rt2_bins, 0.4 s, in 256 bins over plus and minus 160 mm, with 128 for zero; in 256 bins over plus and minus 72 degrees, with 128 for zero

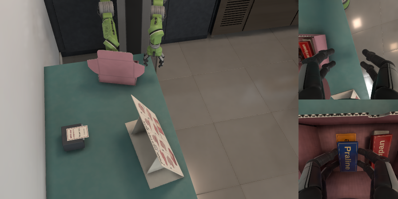R 620 -38 30, 0 0 -100, -1 100 0, 45, tips 19 -31 147, 18 30 146, -18 30 146, -18 -31 146. L 583 220 120, 0 0 -100, 0 100 0, 69, tips 18 42 147, 18 -42 146, -18 -42 146, -18 42 146. Base. Camera 1857 274 1428, -60 -3 -80, -11 99 4

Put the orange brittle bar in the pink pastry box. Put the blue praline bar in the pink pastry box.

0 128 126 128 128 128 128 193 128 128 128 128 128 128 128 128 128 128 128 128 128 127 127 128 128 128 116 128 128 128 128 128 128 128 128 128 128 128 128 128 128 128
